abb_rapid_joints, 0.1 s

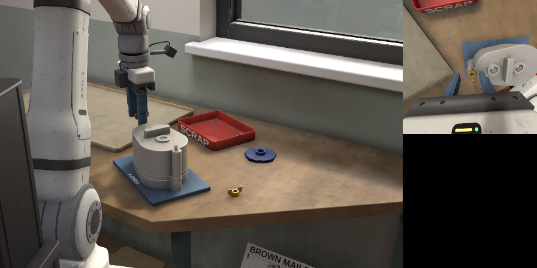R joints -2 13 109 0 58 52, 521 11 124, 0 -1 -100, -77 -64 0, 44. Torso joints 342. Camera -571 -336 573, 90 16 -40, 18 -98 0
MoveAbsJ [-1.5,13.3,109.1,-0.4,57.7,51.7], vmax, fine, tool0;
g_MoveTo 44.4;
Set_torso [342.0];

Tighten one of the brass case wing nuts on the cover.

MoveAbsJ [-4.1,14.0,108.1,-0.4,57.9,54.3], vmax, fine, tool0;
